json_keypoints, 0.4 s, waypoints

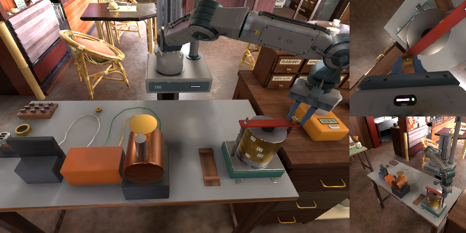R 588 381 246, 0 0 -100, -63 -78 0, 29. Base. Camera 998 -55 659, -72 7 -69, 7 100 3
{"arm": {"points": [588.0, 381.0, 366.4, 602.9, 399.8, 246.3, 572.5, 362.0, 246.4]}, "base": [0.0, 0.0, 0.000]}

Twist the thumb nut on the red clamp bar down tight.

{"arm": {"points": [587.8, 381.5, 366.1, 597.4, 381.3, 246.1, 577.4, 380.7, 246.1]}}
